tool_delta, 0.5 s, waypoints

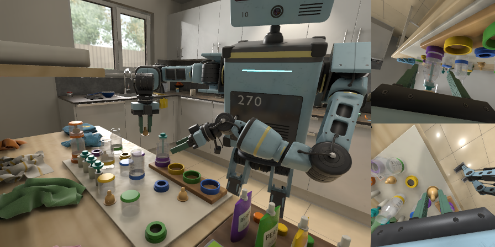R -169 246 822, -2 100 -1, 89 2 46, 25. L -25 276 708, -84 51 17, -21 -1 -98, 72. Base. Camera 380, 1 25 97, 100 -3 0

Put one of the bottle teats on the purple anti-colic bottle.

R394523443500500462499 L500500500
